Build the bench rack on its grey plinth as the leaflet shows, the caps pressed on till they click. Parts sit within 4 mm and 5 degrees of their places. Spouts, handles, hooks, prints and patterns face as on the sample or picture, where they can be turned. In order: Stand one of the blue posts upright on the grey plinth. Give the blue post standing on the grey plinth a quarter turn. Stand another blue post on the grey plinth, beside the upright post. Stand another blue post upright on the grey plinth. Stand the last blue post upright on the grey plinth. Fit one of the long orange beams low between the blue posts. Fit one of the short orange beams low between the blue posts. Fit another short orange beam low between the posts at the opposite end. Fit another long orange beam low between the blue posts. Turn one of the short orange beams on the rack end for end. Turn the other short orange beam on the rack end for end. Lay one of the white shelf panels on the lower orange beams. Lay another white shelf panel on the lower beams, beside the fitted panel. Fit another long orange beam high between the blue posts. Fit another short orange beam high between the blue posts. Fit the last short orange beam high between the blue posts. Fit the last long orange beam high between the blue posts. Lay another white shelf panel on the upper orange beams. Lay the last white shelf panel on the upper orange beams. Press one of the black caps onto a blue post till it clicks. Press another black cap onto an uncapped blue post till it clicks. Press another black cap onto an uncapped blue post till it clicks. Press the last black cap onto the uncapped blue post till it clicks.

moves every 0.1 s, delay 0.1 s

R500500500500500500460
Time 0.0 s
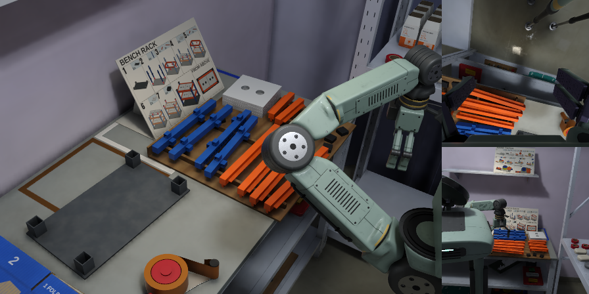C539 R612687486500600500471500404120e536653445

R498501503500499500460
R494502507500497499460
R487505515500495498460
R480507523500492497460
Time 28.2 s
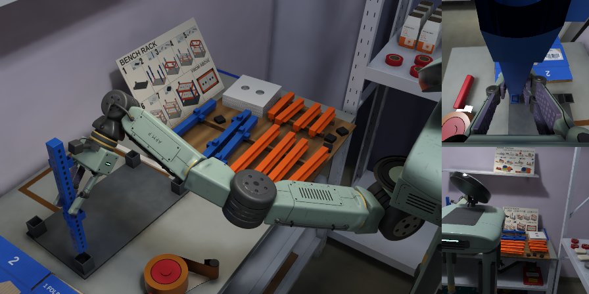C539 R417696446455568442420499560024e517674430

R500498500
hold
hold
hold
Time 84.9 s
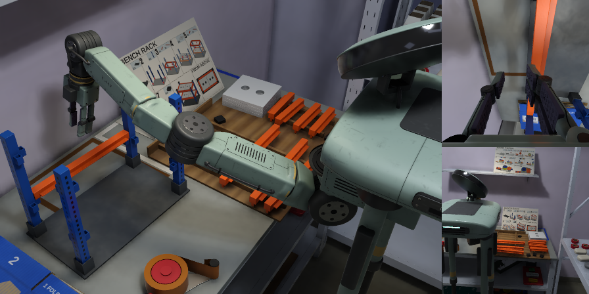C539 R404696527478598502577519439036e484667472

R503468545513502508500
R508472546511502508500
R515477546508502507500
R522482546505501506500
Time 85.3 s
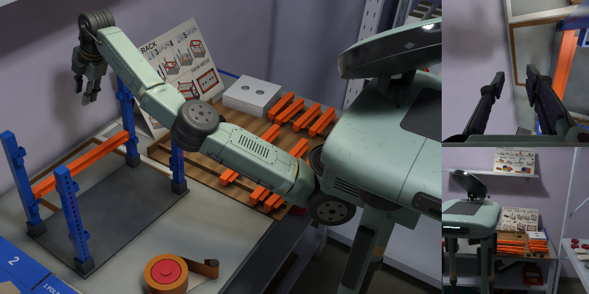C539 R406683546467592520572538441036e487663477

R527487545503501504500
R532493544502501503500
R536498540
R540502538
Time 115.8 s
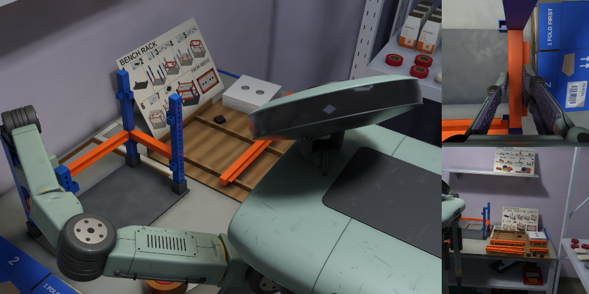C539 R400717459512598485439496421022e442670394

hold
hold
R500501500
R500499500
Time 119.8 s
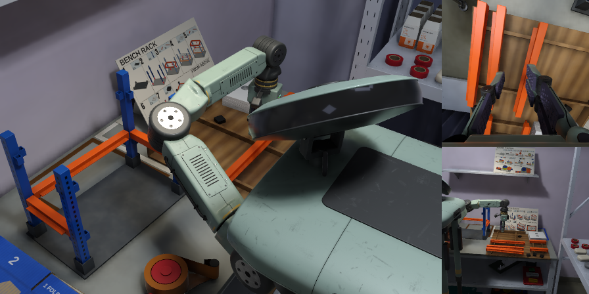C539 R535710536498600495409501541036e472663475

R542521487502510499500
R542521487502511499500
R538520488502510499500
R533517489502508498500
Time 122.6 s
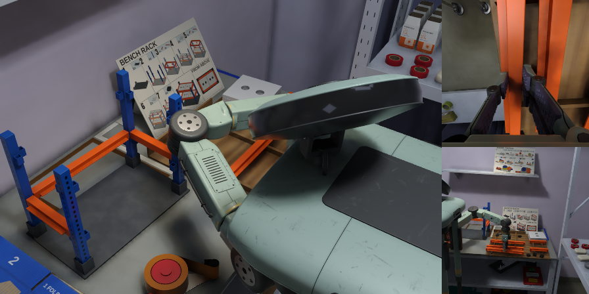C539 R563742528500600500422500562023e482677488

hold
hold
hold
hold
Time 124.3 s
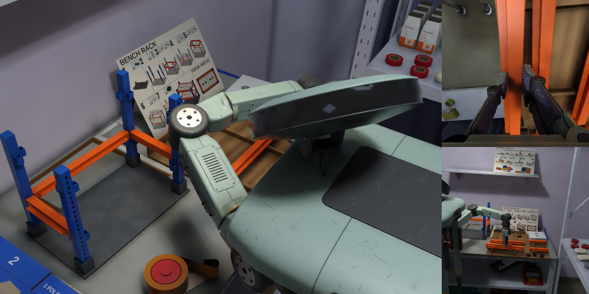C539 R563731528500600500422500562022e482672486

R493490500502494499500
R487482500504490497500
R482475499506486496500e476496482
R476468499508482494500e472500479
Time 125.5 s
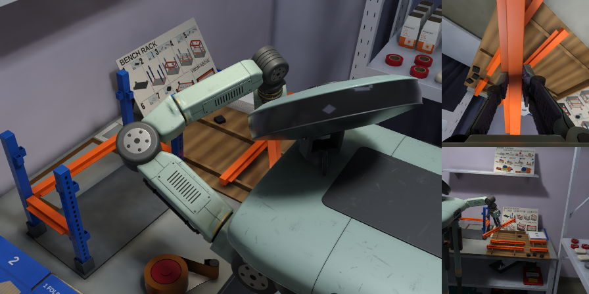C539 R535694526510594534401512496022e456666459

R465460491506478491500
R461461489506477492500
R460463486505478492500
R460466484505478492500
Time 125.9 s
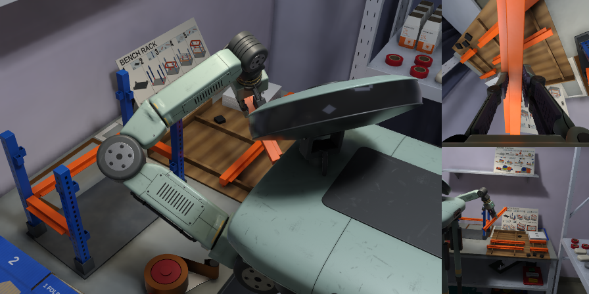C539 R519677522509589546410527466022e450662444

R457469483504477493500
R454473480503477493500
R454478479502477494500
R452484477500476495500
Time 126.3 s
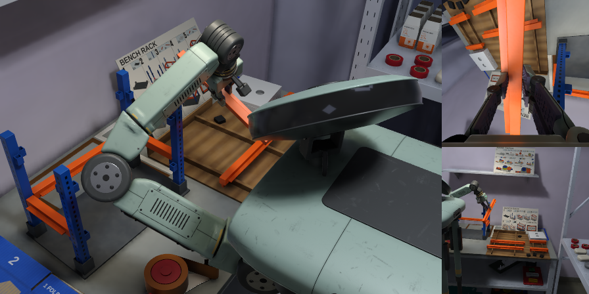C539 R501663514502585553430539440022e446660427

R450489476499476495500e499494460
R450497475497476496500e501495461
R451503474496476496500e502497466
R452510475494477497500
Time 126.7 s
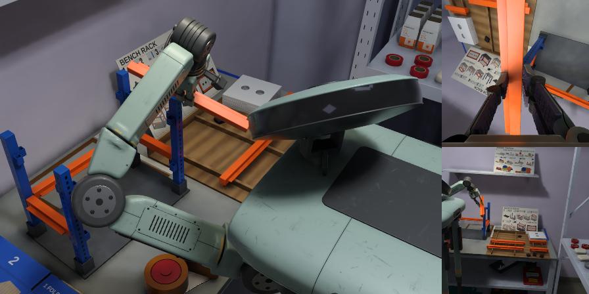C539 R482658505492585552455543422022e445658410

R453516476493477497500
R456522477492477496500
R458527478491476496500
R463530481491478495500
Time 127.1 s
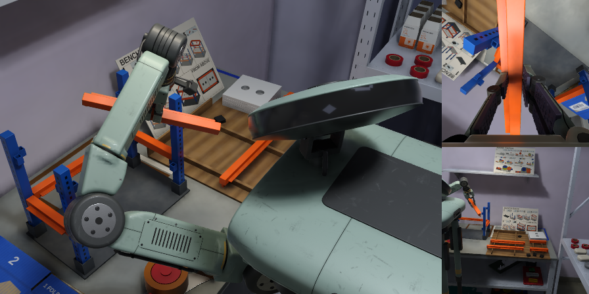C539 R459665492480591536493536407022e446659399

R466532483491478494500
R471534489492478493500
R477533494493479493500
R483532499494479492500
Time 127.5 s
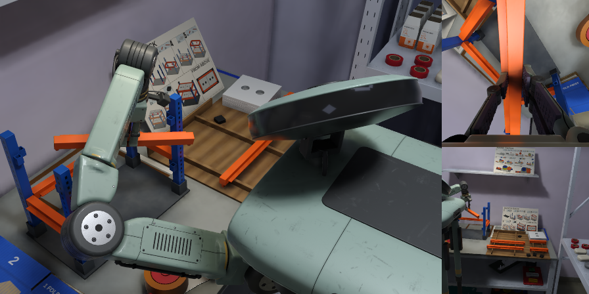C539 R444679485480596517527522406022e446660395

R486530503496480492500
R488529505497480492500
R489527506497481492500
R491525507498482492500
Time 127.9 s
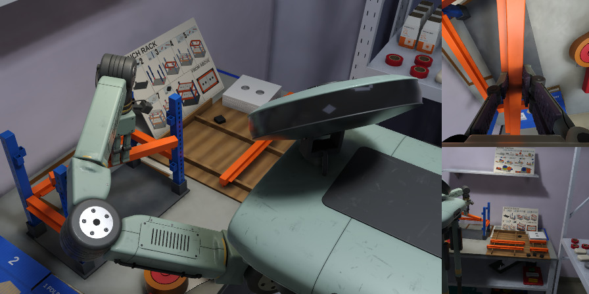C539 R437693486489599505557511419022e444663398

R493523508498484493500
R496517506499489495500
R497510504500493497500
hold
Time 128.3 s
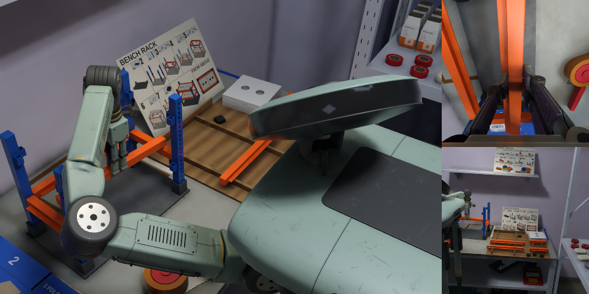C539 R434703489499600500575501434022e442667402

R500500500500499500500
hold
hold
hold
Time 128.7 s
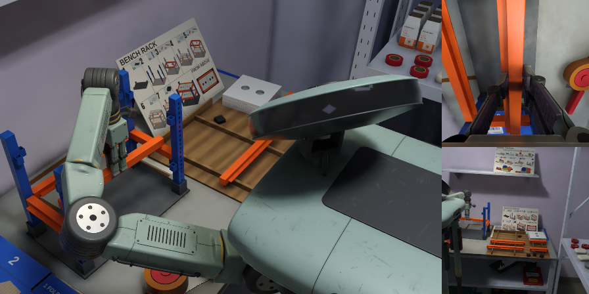C539 R434704489500600500577501436022e442667403

hold
R503504498
R506508496500501500500
R509510493500502499500
R511509492500502499500
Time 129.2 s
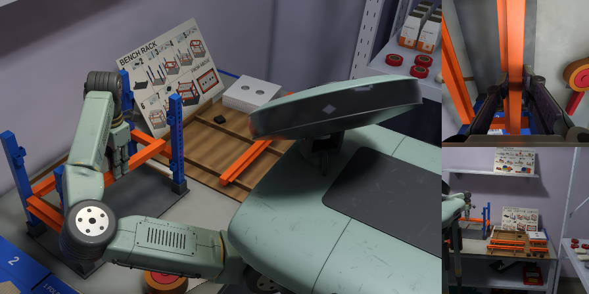C539 R436706488499600500576501435022e441668401

R512506492500502500500
R511503494500502500500
R511501496
R510501497500499500500
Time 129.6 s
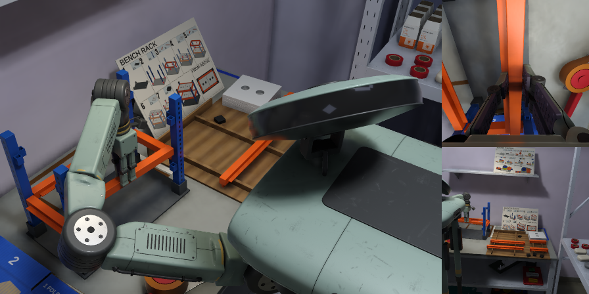C539 R440709485500600500575500433022e441670398

R509502496500496500500
R508504494500494499500
R505507494500495499500
R503510495500497500500
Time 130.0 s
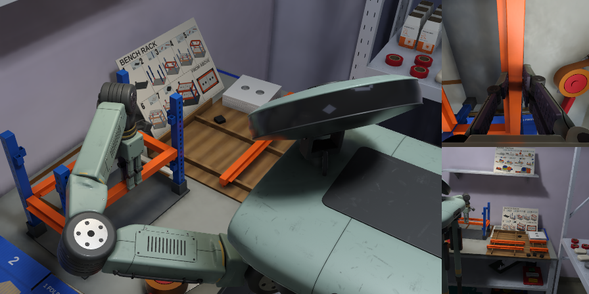C539 R444710483500600500579500438022e442670395

R501512498
R500513499
R500511500
R500509500
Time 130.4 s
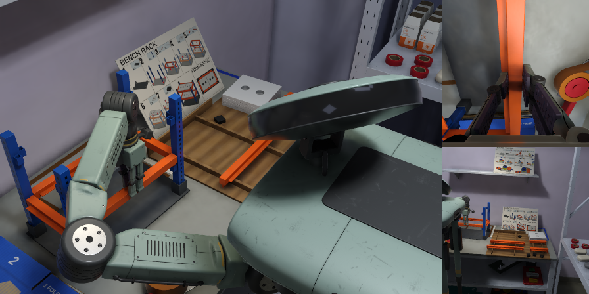C539 R445716482500600500580500439022e441672394

R500504500
hold
hold
R500501500500500500514
hold
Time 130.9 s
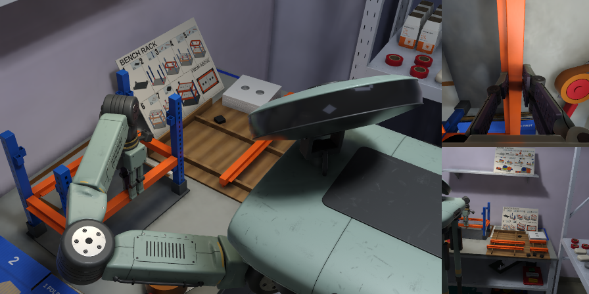C539 R445717482500600500580500439022e441673393

hold
hold
hold
hold
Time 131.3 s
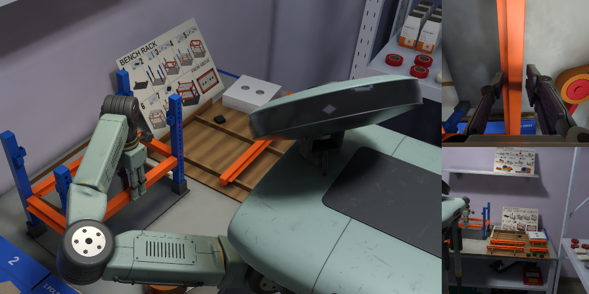C539 R445718482500600500580500439036e441673393

R500497500
R500492500
R500485501500498500500
R499479504501496500500
R498479510501491501500
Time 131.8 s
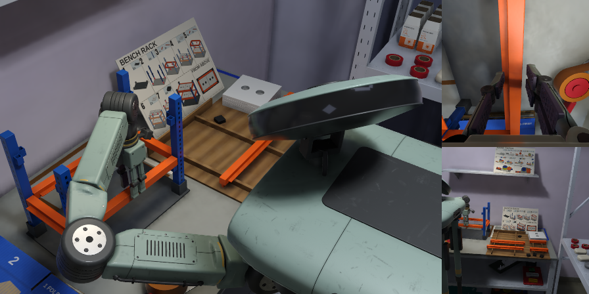C539 R445714482500600500580500440036e442671394

R497486516502484502500
R496491521503479503500
R495493522503478503500
R496494523503478502500
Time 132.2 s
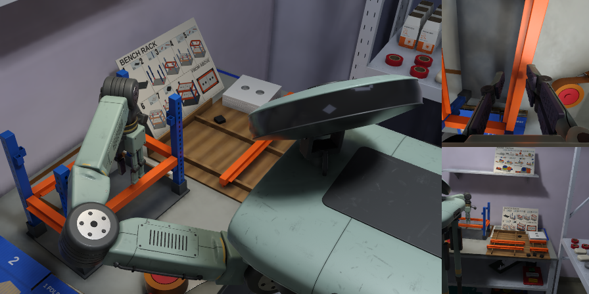C539 R443707489497600503591504459036e443665398

R497495523504477502500
R498497521504477502500e499499517
R499497521504478502500e496507519
R499499521504478502500e498504519
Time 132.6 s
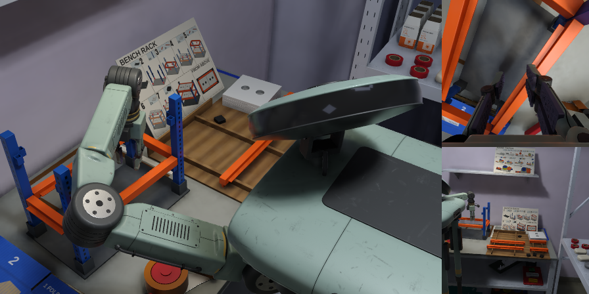C539 R442705498492600506599508492036e443662406

R499501521503477501500
R500502521504477500500
R501503521504477500500e499504519
R501504520504477500500e497509520
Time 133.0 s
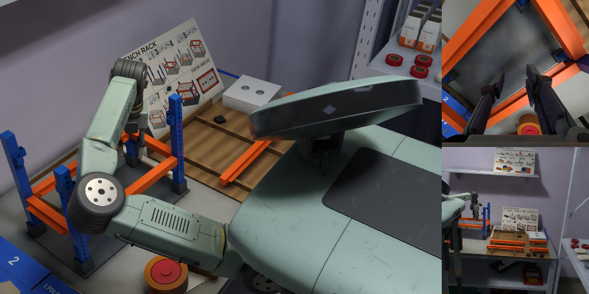C539 R442705508489599508596509526036e443662414

R502505519504477500500e499506518
R502505518504478500500
R503505518503478499500
R502505517503480499500
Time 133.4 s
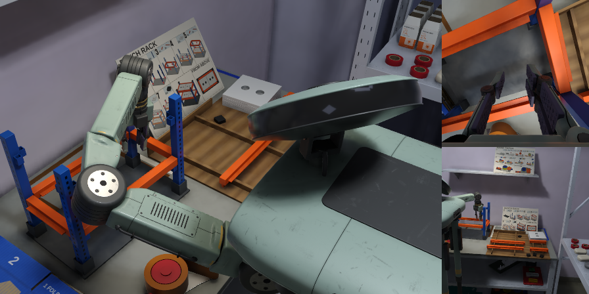C539 R442707516486599509582506557036e443664422

R502504514503483499500
R502503511503486499500
R502502507502491500500
R501501504501495500500
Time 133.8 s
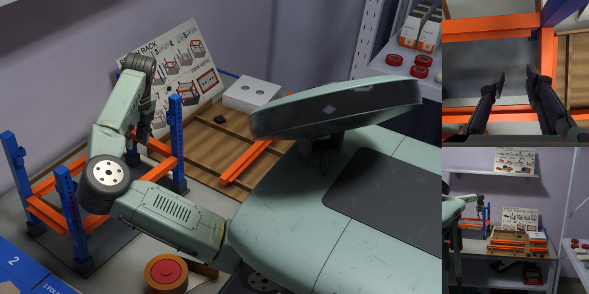C539 R443709522486599509564502577036e444663428

hold
hold
hold
R503500504
R506501508
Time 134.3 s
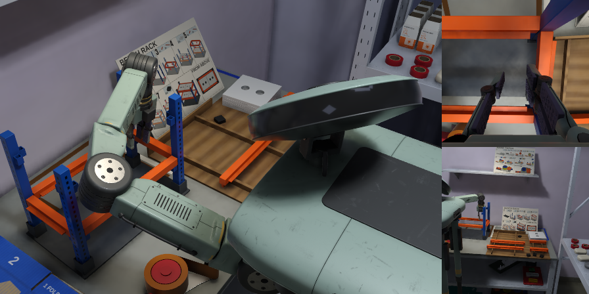C539 R443709523486599509560501580036e445663429

R511502513
R514502517
R515502519
R514504518
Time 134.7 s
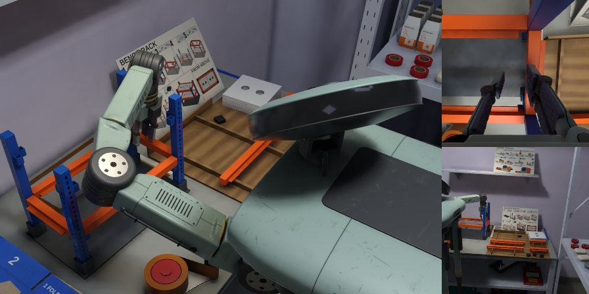C539 R448710528486599509561501580036e446663434

R510509512
R505513506
R501513502501500500500
R500511500
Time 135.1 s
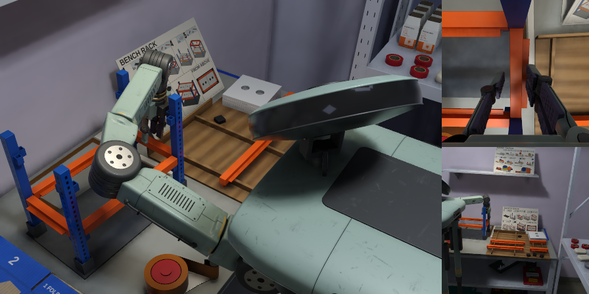C539 R452713534486599509560502580036e447664440

hold
R500502500
hold
R500500500500500500476
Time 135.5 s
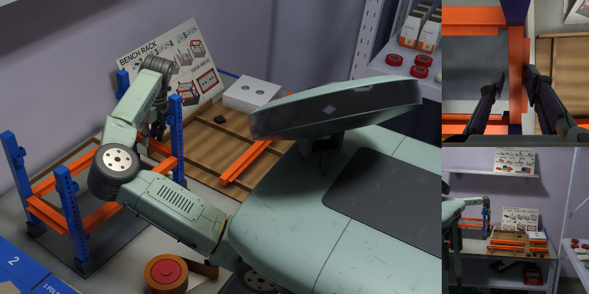C539 R452716534485598510560501580036e446665439

hold
hold
hold
hold
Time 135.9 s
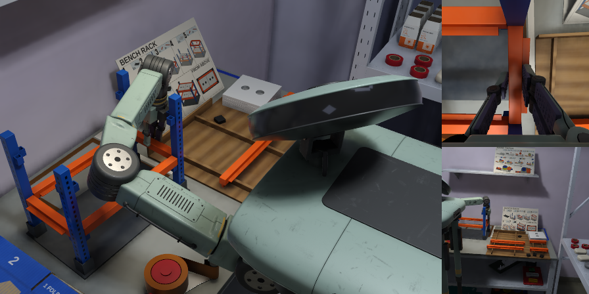C539 R452716534485598510560501580023e446665439

hold
hold
hold
hold
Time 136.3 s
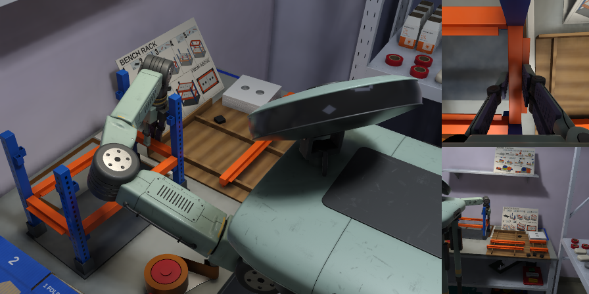C539 R452716534485598510560501580022e446665439

hold
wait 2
R500498500
R500495500
R500492500
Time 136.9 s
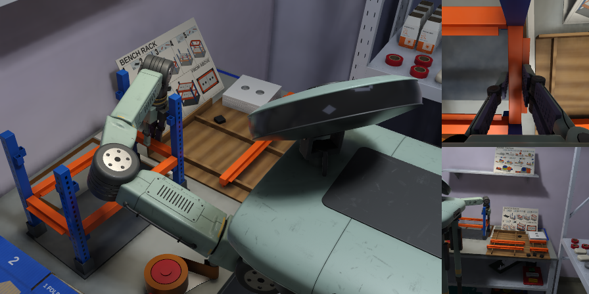C539 R452716534485598510560501580022e446665439

R500490500
R500489500
R500490500
R501494500
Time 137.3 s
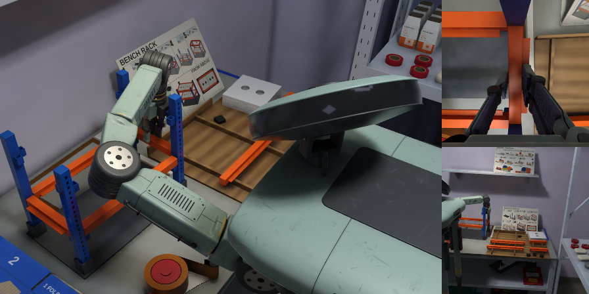C539 R452712534486598510560501580022e447664439

R501497500
R500499500
hold
hold
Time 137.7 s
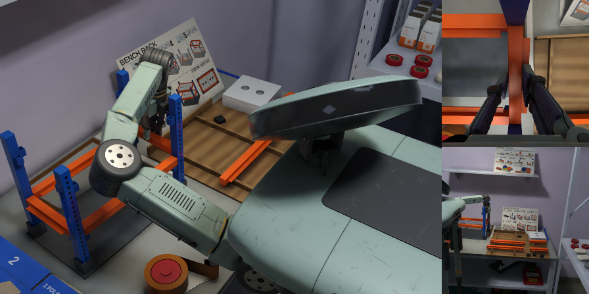C539 R452711534485598510560501580022e448663439

R503500505
R507499509
R511499513
R512499516
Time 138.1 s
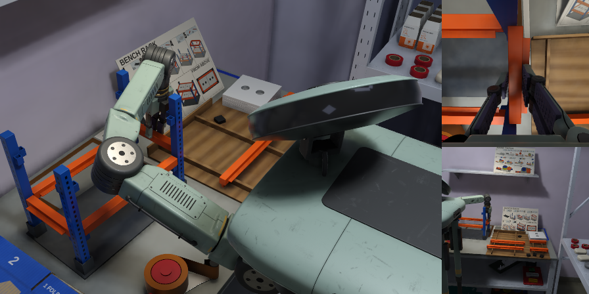C539 R454711537486598510560501580022e448663442

R515498520500502501500
R516496521500505501500
R511496516499511502500
R504497510497518504500
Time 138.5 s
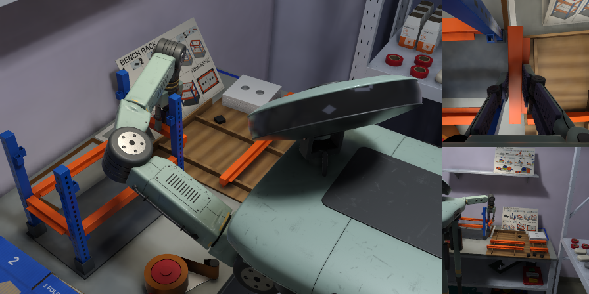C539 R460710545485598510565502576022e452663450

R500498506496522505500
R500499506496523504500
R501499506496524504500
R501499506496524504500
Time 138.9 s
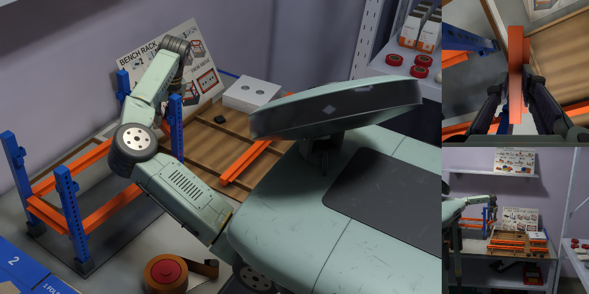C539 R460709548482598509585511551022e454663454

R501498505496523504500
R502499504495523503500
R502499504495524502500
R502500504495524502500
